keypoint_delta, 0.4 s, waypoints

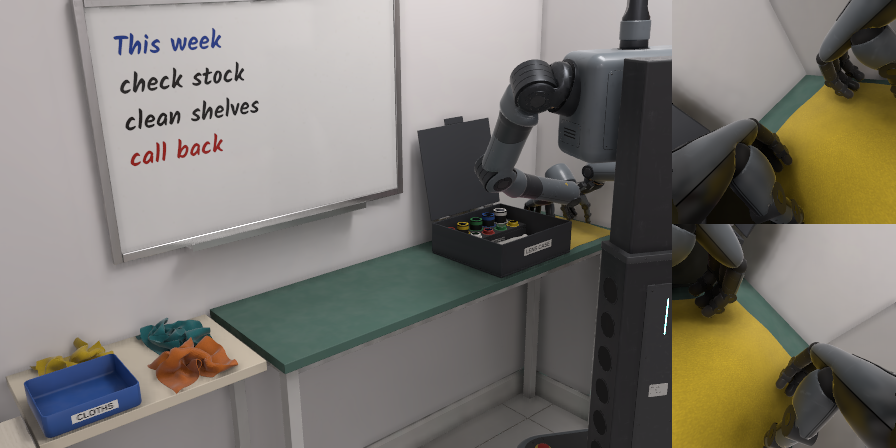R 776 710 2177, 8 99 6, -63 0 78, 47, tips 12 0 123, 25 64 124, 6 64 124, -14 64 121. L 634 709 2080, 2 100 2, 36 1 -93, 47, tips 12 0 123, 25 -64 125, 6 -64 125, -14 -64 121. Base. Camera 740, -1 30 95, 100 5 0

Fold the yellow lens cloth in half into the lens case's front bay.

R500502500504500496498500503t500500499i500500500m500500500r500501500 L499503500502499496498499504t500500500i500500500m500500500r500500500
